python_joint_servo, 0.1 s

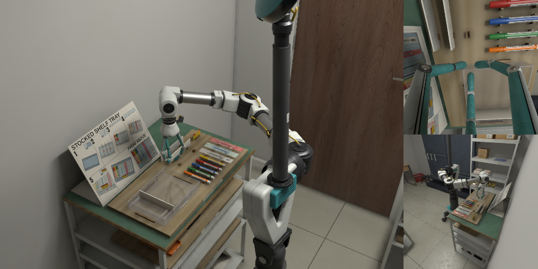R joints 96 30 -80 78 -92 101 74, 609 -93 105, 0 -1 -100, -90 44 0, 19, tips 0 -16 199, 14 8 199, -13 8 199. Torso joints 284. Base. Camera -609 1147 1491, 52 -62 -59, -77 -64 0
arm.servo_j([1.682, 0.531, -1.395, 1.364, -1.600, 1.763, 1.292])
arm.gripper.move(0.019)
arm.move_thumb(0.000, -0.016, 0.199)
arm.move_index(0.014, 0.008, 0.199)
arm.move_middle(-0.013, 0.008, 0.199)
torso.move(0.284)
base.move(0.000, 0.000, 0.000)

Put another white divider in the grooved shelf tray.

arm.servo_j([1.681, 0.615, -1.401, 1.269, -1.620, 1.751, 0.762])
arm.move_thumb(0.000, -0.017, 0.199)
